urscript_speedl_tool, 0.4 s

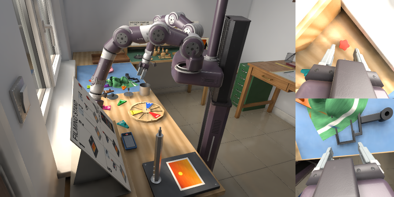R -42 642 1569, -32 94 -13, -36 1 93, 82. L -293 627 883, -21 94 -27, -81 -1 59, 60. Base. Camera 688, 2 48 88, 100 -4 0

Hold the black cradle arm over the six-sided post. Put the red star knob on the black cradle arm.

speedl(in_tool([0.019, 0.013, 0.029, 0.00, 0.00, 0.00]), a=5) # right
rq_move(34) # right
speedl(in_tool([0.005, -0.003, 0.045, 0.00, 0.00, 0.02]), a=5) # left
rq_move(91) # left
set_base([0.000, 0.000, 0.000])
